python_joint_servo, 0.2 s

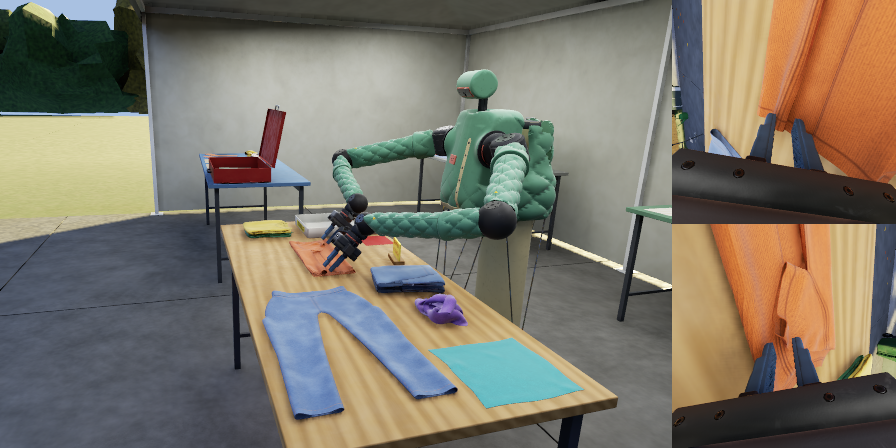R joints 74 40 -102 120 -156 77 4, 725 -82 38, 67 0 -74, 74 1 67, 21. L joints 65 52 -88 112 27 -63 -14, 808 235 31, 67 0 -74, -74 0 -67, 21. Torso joints 677. Base. Camera 1311 1872 644, -30 -92 -25, -95 30 3
right.servo_j([1.298, 0.694, -1.782, 2.092, -2.715, 1.336, 0.066])
right.gripper.move(0.021)
left.servo_j([1.130, 0.913, -1.530, 1.960, 0.470, -1.104, -0.252])
left.gripper.move(0.021)
torso.move(0.677)
base.move(0.000, 0.000, 0.000)

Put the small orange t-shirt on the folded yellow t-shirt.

right.servo_j([1.301, 0.699, -1.790, 2.125, -2.720, 1.360, 0.083])
left.servo_j([1.133, 0.929, -1.535, 1.997, 0.466, -1.121, -0.238])
